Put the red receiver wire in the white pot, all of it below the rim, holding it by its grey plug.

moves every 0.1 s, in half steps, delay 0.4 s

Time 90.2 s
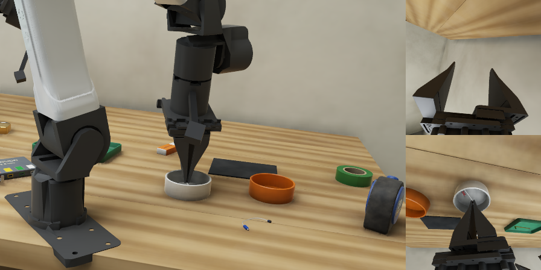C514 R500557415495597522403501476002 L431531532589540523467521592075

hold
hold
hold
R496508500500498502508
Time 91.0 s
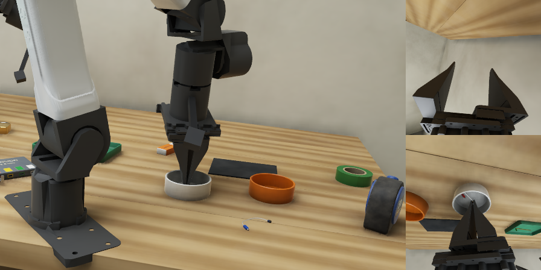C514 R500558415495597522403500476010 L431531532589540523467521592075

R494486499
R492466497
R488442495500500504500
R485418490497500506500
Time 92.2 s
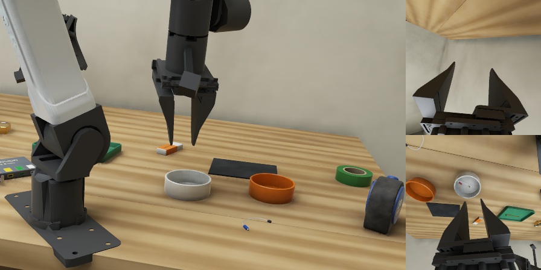C514 R497538412496597523403501476030 L431531532589540523467521592075

hold
hold
hold
hold
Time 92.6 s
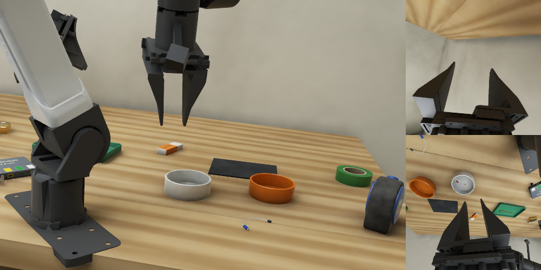C514 R493533409495597522403501476030 L431531532589540523467521592075

hold
hold
hold
hold
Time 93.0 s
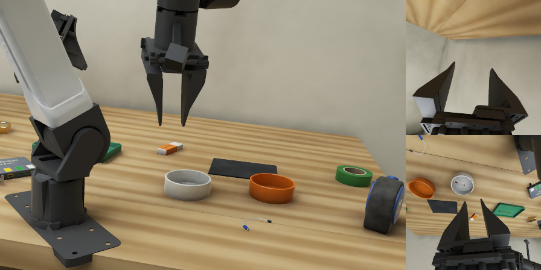C514 R493533409495597522403501477030 L431531532589540523467521592075

hold
hold
hold
hold
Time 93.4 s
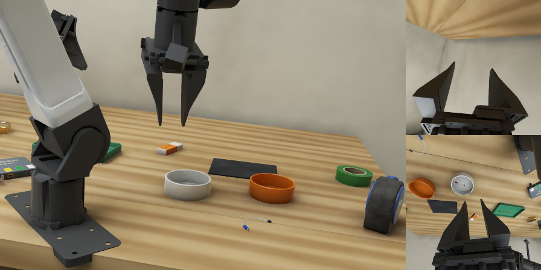C514 R493533409495597522403501477030 L431531532589540523467521592075

hold
hold
hold
hold
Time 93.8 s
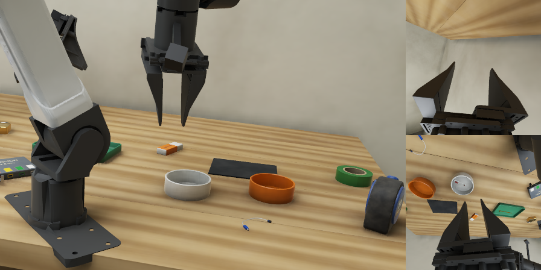C514 R493533409495597522403501477030 L431531532589540523467521592075

hold
hold
hold
hold
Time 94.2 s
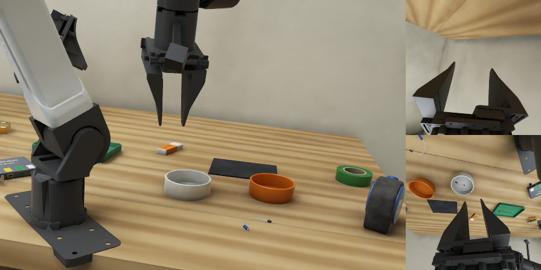C514 R493533409495597522403501477030 L431531532589540523467521592075

hold
hold
hold
hold
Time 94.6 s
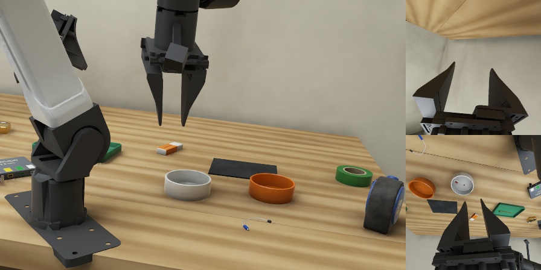C514 R493533409495597522403501477030 L431531532589540523467521592075

hold
hold
hold
hold
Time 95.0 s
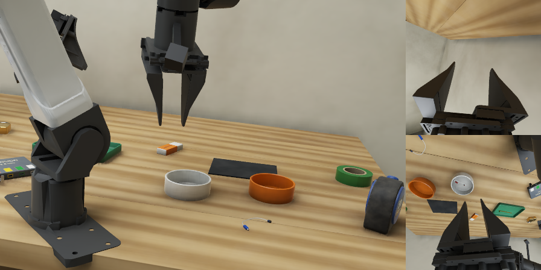C514 R493533409495597522403501477030 L431531532589540523467521592075

done
